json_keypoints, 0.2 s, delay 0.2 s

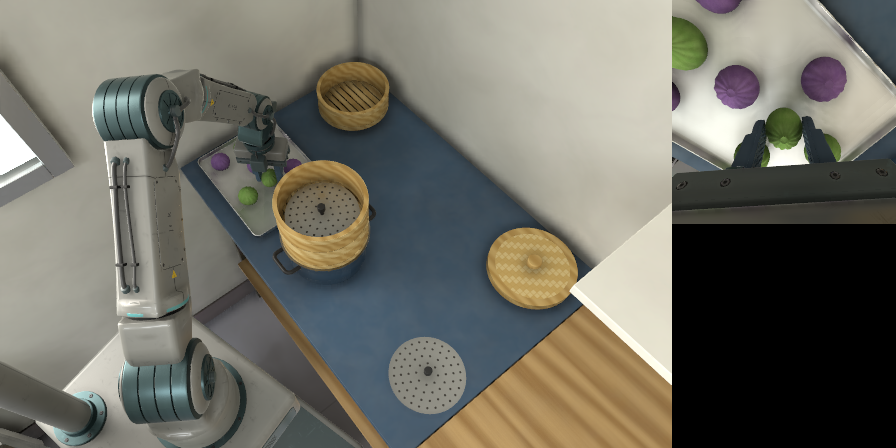R 533 251 36, 0 0 -100, 47 -88 0, 39. Camera 67 -350 1042, 38 34 -86, 59 -81 -5
{"arm": {"points": [532.4, 251.8, 156.0, 519.0, 277.4, 35.8, 546.8, 225.5, 36.1]}}

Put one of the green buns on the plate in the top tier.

{"arm": {"points": [529.6, 236.9, 243.0, 516.5, 262.0, 122.9, 543.7, 211.1, 123.1]}}
